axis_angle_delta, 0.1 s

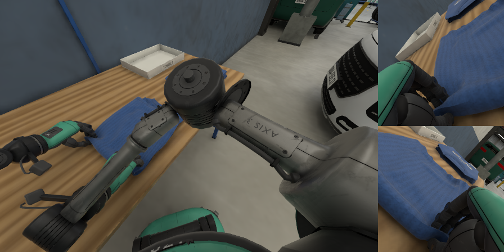R 355 114 21, 33 -18 -93, 81 -45 37, 12, tips 16 29 124, 21 55 126, 4 56 126, -12 56 122, -28 57 109. L 502 259 22, 31 -21 -93, -76 54 -37, 12, tips 15 -29 124, 21 -56 127, 4 -56 126, -12 -52 122, -28 -60 109. Base. Head -15 42. Camera 148 -22 449, 60 -19 -78, -26 -97 4

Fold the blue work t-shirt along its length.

right position: 0.4 -0.2 -0.7; rotation: -0.92 -0.39 -0.07 0.7; gripper: 0.0; thumb: -0.1 0.1 0.0; index: 0.0 -0.6 -0.1; middle: 0.0 -0.7 -0.1; ring: 0.0 -0.6 0.0; little: 0.0 -0.5 0.0
left position: 0.3 -0.1 -0.8; rotation: -0.93 -0.37 -0.08 0.5; gripper: 0.0; thumb: 0.0 -0.3 0.0; index: 0.0 0.8 -0.2; middle: 0.0 0.6 0.0; ring: 0.0 0.5 -0.1; little: 0.0 0.6 0.0
base: 0.0 0.0 0.0
